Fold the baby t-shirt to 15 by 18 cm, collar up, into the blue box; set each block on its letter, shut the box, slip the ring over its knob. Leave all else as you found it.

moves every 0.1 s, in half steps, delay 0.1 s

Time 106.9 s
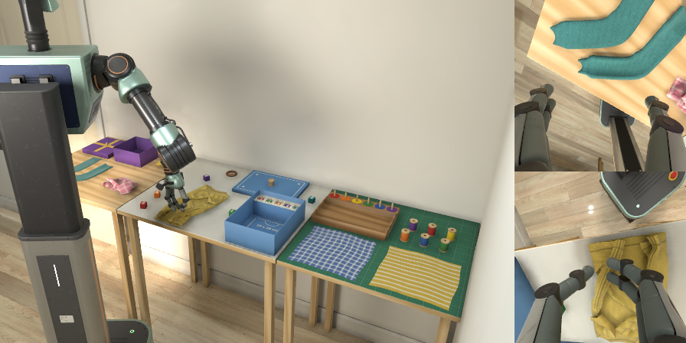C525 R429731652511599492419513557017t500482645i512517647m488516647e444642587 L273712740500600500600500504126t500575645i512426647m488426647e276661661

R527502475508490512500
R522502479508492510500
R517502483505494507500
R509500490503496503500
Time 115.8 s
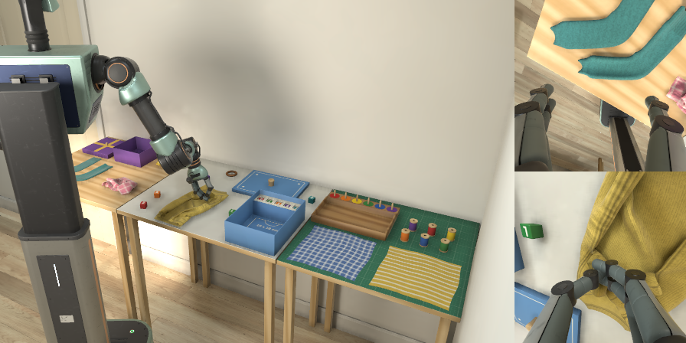C525 R451740689531595491409532527000t500501643i512497644m488500646e434661617 L273712740500600500600500504126t500575645i512426647m488426647e276661661

R491502503499504492500
hold
R499498498499500498500
R499498498
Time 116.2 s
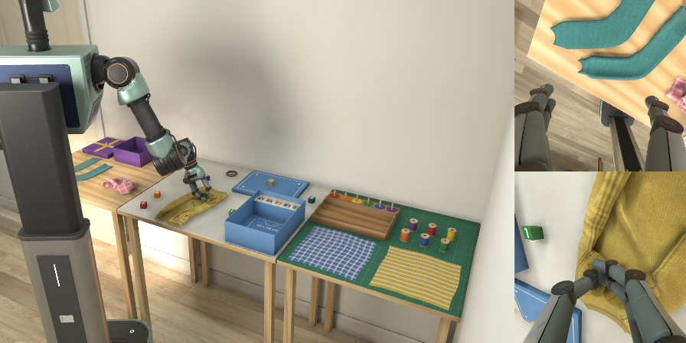C525 R450741689535593489412537528000t500501643i512497644m488500646e429664619 L273712740500600500600500504126t500575645i512426647m488426647e276661660

hold
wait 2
R494498500
R488496502
R484494503501498502500
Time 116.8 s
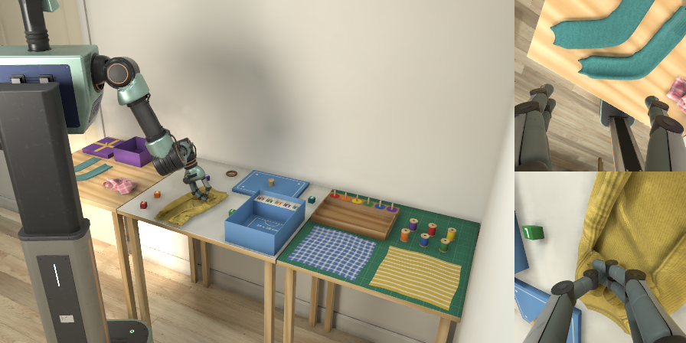C525 R449741689536593488412537528000t500501643i512497644m488500646e428664620 L273712740500600500600500504126t500575645i512426647m488426647e276661660

R486490503502498506500
R490486501501496508500
R494482500501496510500
R494476500501494510500
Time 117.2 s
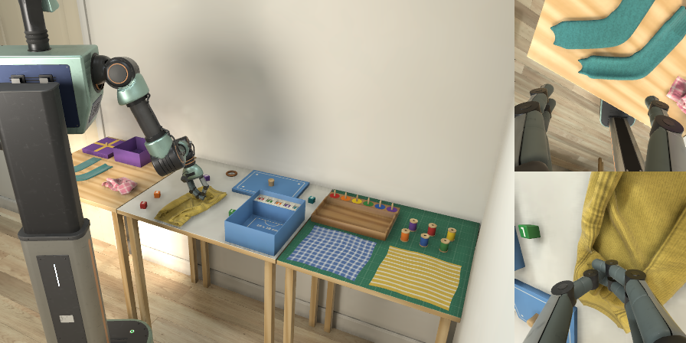C525 R447739690533594489410534527000t500501643i512497644m488500646e428664620 L273712740500600500600500504126t500575645i512426647m488426647e276661660

R495472498501494510500
R497470497501494508500
R499474496500496506500
R499484498
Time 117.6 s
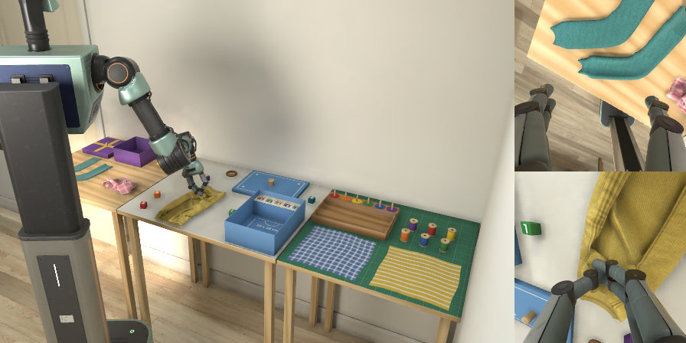C525 R446735691527596491407528524000t500501643i512497644m488500646e434661618 L273712740500600500600500504126t500575645i512426647m488426647e276661660

R499492498501500502500
Rt500519488
hold
hold
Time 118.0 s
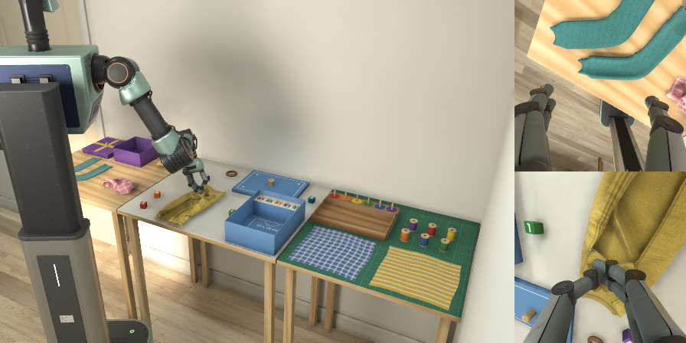C525 R445732691525597492406526523000t500501643i512497644m488500646e436660617 L273712740500600500600500504126t500575645i512426647m488426647e276661660

R501502497
R504506499
R508510499
R510510499
R510512499
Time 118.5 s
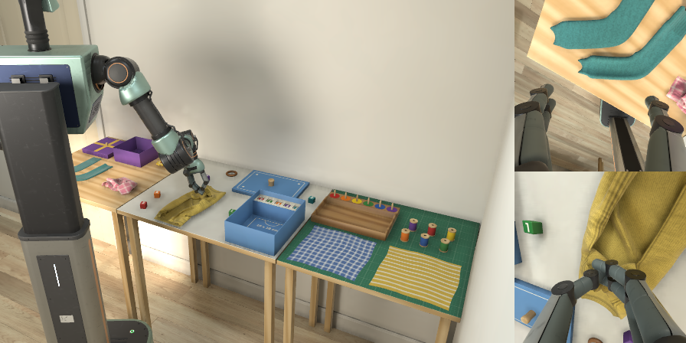C525 R446734691525597492406526523000t500501643i512497644m488500646e436660618 L273712740500600500600500504126t500575645i512426647m488426647e276661660

R508512499
R508514499
R506514498499500498500
R506514498499500496500
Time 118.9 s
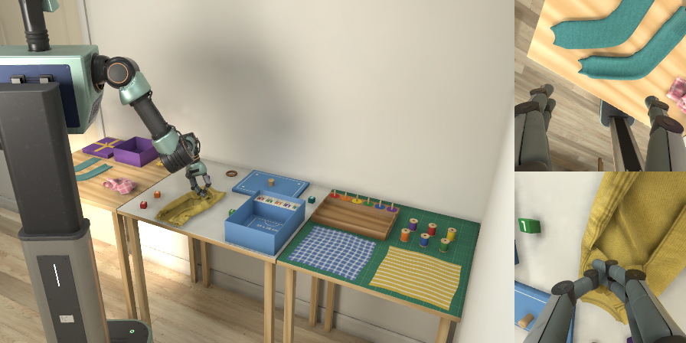C525 R449737691525597492406526523000t500501643i512497644m488500646e436660618 L273712740500600500600500504126t500575645i512426647m488426647e276661660

R504512499498500494500
R504512499499500492500
R503510497
hold
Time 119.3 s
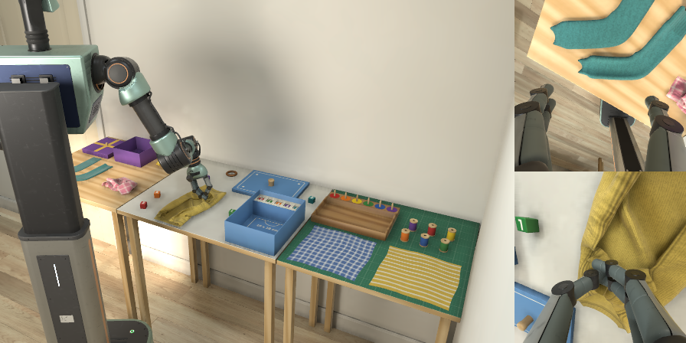C525 R450740691528595491407530522000t500502643i512497644m488500646e433662620 L273712740500600500600500504126t500575645i512426647m488426647e276661660

hold
hold
R503498501500498500500
R506498504499496503500
R506498506499494504500
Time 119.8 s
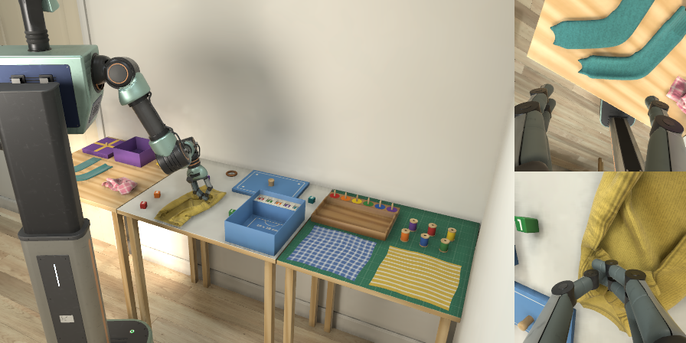C525 R450741691529595491407531522000t500502643i512497644m488500646e432662620 L273712740500600500600500504126t500575645i512426647m488426647e276661660

R506498506500492506500
R508498506500492506500
R508496504500494506500
R503498503
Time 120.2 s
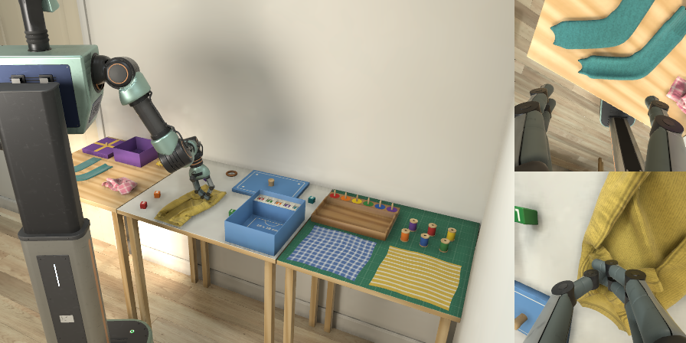C525 R452741692526596492405527517000t500502643i512497644m488500646e435661621 L273712740500600500600500504126t500575645i512426647m488426647e276661660

R500498500
hold
hold
Rt500516490i500490494m500485492
Rt500504495i500500498m500496496
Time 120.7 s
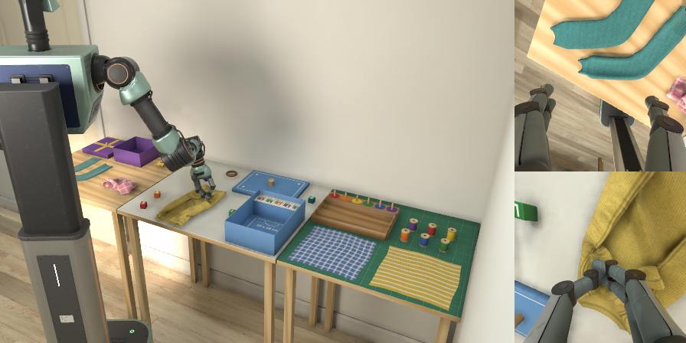C525 R452741693525597492405526516000t500502643i512497644m488500646e436661621 L273712740500600500600500504126t500575645i512426647m488426647e276661660

Rt500488501i500514502m500510500
Rt500484502i500518503m500513501
Rt500483503i500516503m500514501
Ri500517504m500511502
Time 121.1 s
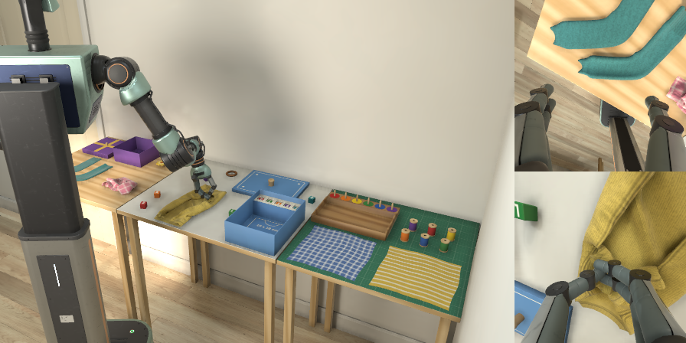C525 R453741693525597492405526516000t500496642i512502643m488508645e436661621 L273712740500600500600500504126t500575645i512426647m488426647e276661660

Rt500492502i500509502m500507501
Rm500505501
hold
hold
hold
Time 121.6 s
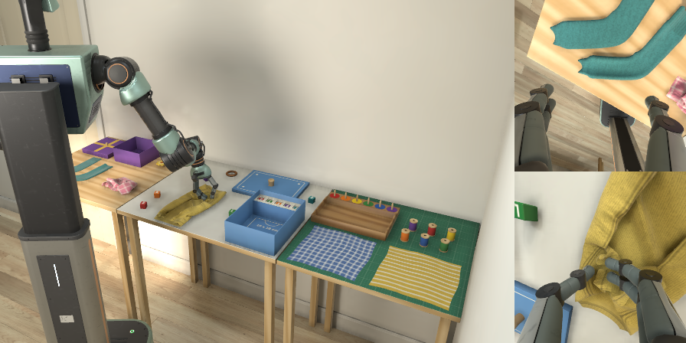C525 R453741693525597492405526516016t500483645i512515646m488517647e436661621 L273712740500600500600500504126t500575645i512426647m488426647e276661660

hold
Rm500500501
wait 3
R497488499t500492500i500508500m500508499
R494476500t500487500i500514500m500516499
R492464501m500515499
R489460500500498500500m500507500
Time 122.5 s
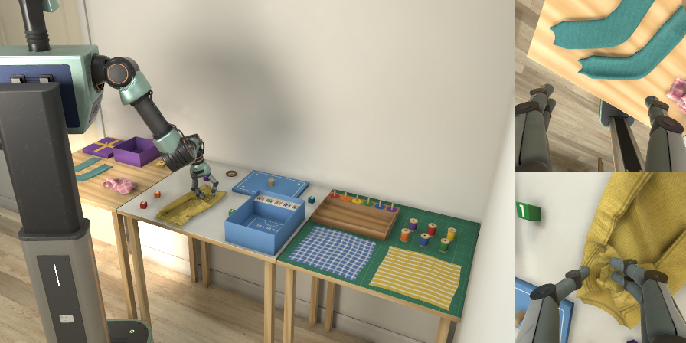C525 R452738693525597492405526516034t500474646i512524646m488526647e437660621 L273712740500600500600500504126t500575645i512426647m488426647e276661660

R487464498499492503500m500501500
R483470495498486505500m500498500
R479476484498478507500
R474480475499472509500
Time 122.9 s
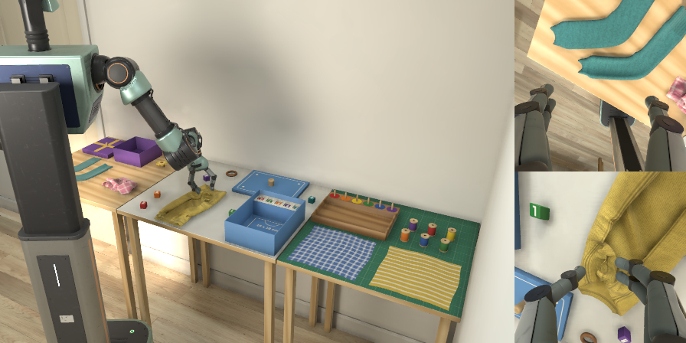C525 R449731693523597493403523509042t500470645i512529646m488530646e439658619 L273712740500600500600500504126t500575645i512426647m488426647e276661660

R468482465498470511500
R464484460498470511500
R462488454498468511500
R464490451498468511500
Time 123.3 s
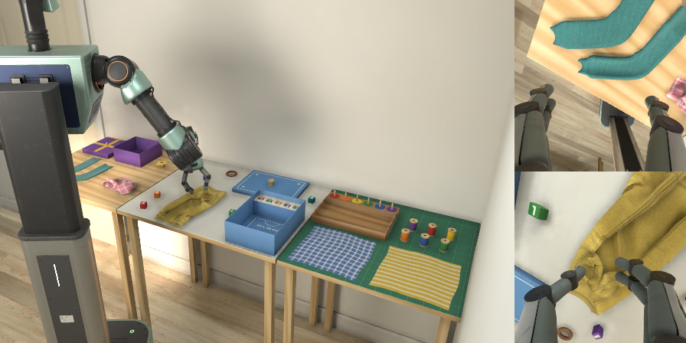C525 R442728686517598496402516487042t500470645i512529646m488529646e444654612 L273712740500600500600500504126t500575645i512426647m488426647e276661660

R464492451498470511500
R467494454498470511500
R469496460499468509500
R472498463498468507500
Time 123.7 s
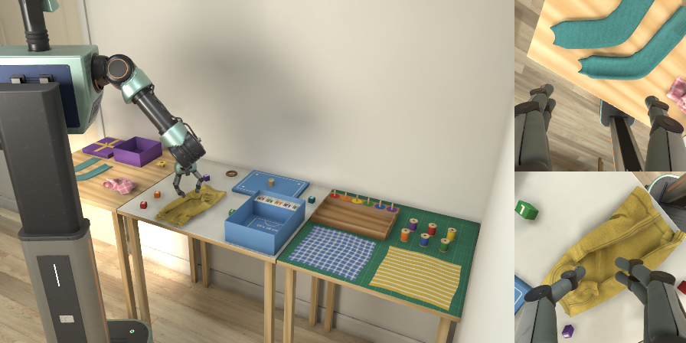C525 R435727676510599497406508466042t500470645i512529646m488529646e448649604 L273712740500600500600500504126t500575645i512426647m488426647e276661661

R473500465498468507500
R473502467500468506500
R475504466499468504500
R475506466499468504500
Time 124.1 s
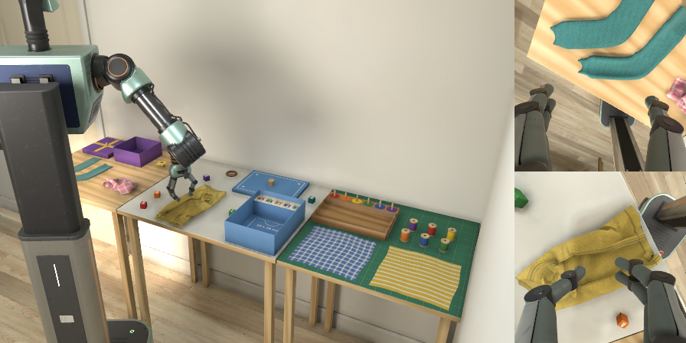C525 R430727670506600499417504445042t500470645i512529646m488529646e448646598 L273712740500600500600500504126t500575645i512426647m488426647e276661661

R476508468499468504500
R479508469501468504500
R479512469501468504500
R481512471499468504500
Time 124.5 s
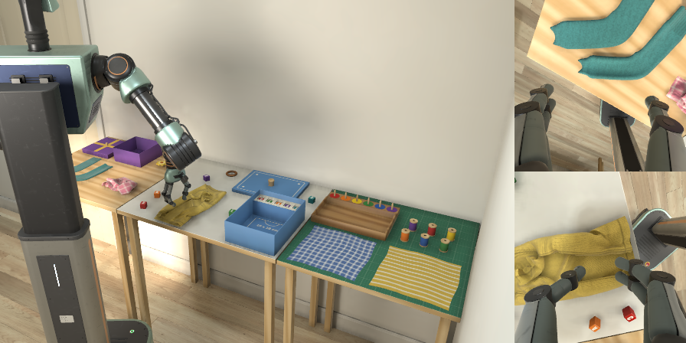C525 R425729664503600500431502427042t500470645i512529646m488529646e446645593 L273712740500600500600500504126t500575645i512426647m488426647e276661661

R483512476499472504500
R486512478499476504500
R488510483501482502500
R492508488501486502500
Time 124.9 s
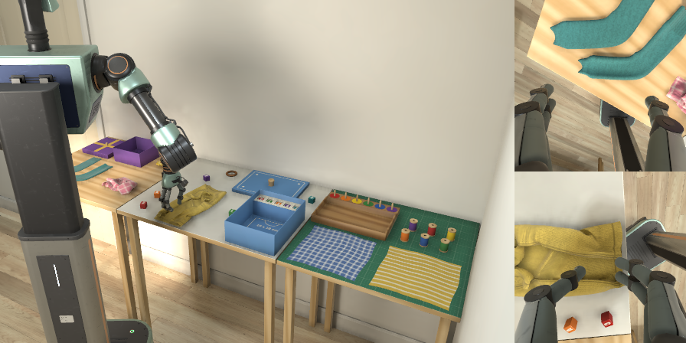C525 R422732659500600500447500415042t500470645i512529646m488529646e443645588 L273712740500600500600500504126t500575645i512426647m488426647e276661661

R495502493
hold
R499498498
hold
R499500498
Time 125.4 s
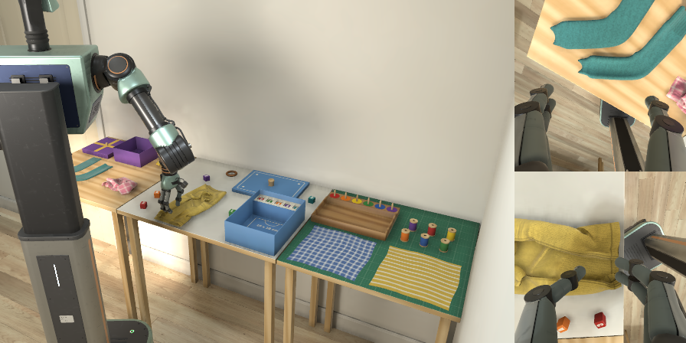C525 R421733658500600500450500413042t500470645i512529646m488529646e441645587 L273712740500600500600500504126t500575645i512426647m488426647e276661661

R499504498
R499508498
R497510499
R497510499
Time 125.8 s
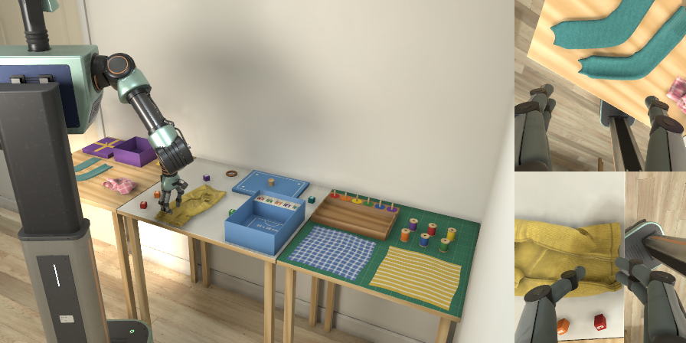C525 R421734658500600500450500413042t500470645i512529646m488529646e440645587 L273712740500600500600500504126t500575645i512426647m488426647e276661661

R499510498
R500510500
R498510501
R497510499
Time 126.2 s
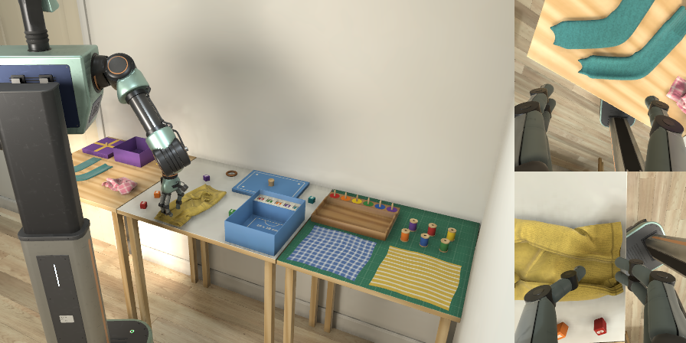C525 R421737658500600500450500413042t500470645i512529646m488529646e438647587 L273712740500600500600500504126t500575645i512426647m488426647e276661661

R499510498
R499512498
R499510498
R499510498
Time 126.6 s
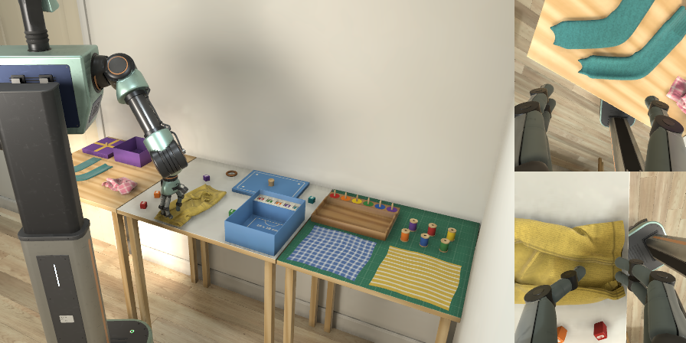C525 R421739658500600500450500413042t500470645i512529646m488529646e436649587 L273712740500600500600500504126t500575645i512426647m488426647e276661661

R499510498
R497510499
R498506501
R500504500
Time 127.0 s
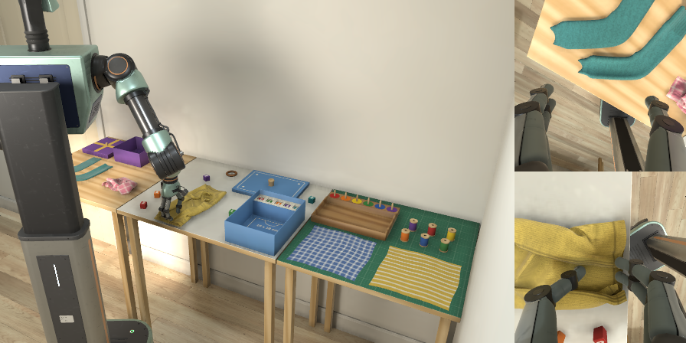C525 R421742658500600500450500413042t500470645i512529646m488529646e434650587 L273712740500600500600500504126t500575645i512426647m488426647e276661661

R499504498
R499506498
R499504498
R499504498
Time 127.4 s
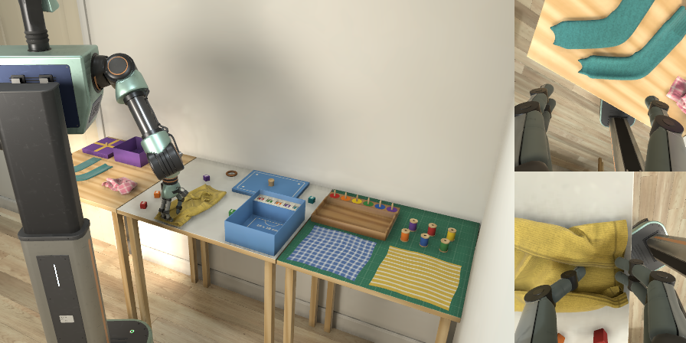C525 R421743658500600500450500413042t500470645i512529646m488529646e433651587 L273712740500600500600500504126t500575645i512426647m488426647e276661661

R499504498
R499504498
hold
R499498498i500500501
Ri500501501
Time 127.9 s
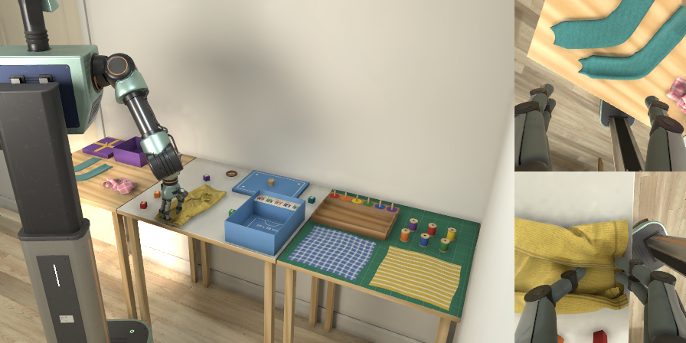C525 R421743658500600500450500413041t500470645i512529646m488529646e432651587 L273712740500600500600500504126t500575645i512426647m488426647e276661661

Ri500501501
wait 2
Ri500501501
hold
R501504497
hold
R499504498
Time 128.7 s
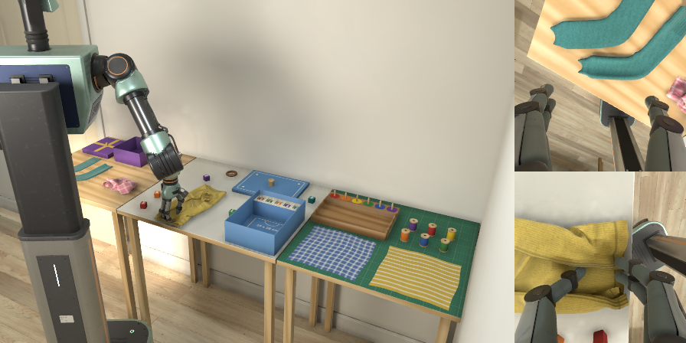C525 R421743658500600500450500413041t500470645i512529647m488529646e432651587 L273712740500600500600500504126t500575645i512426647m488426647e276661661

hold
hold
Rt500502500i500499501m500499500
R502504499t500505500i500495500m500495500
R503504503
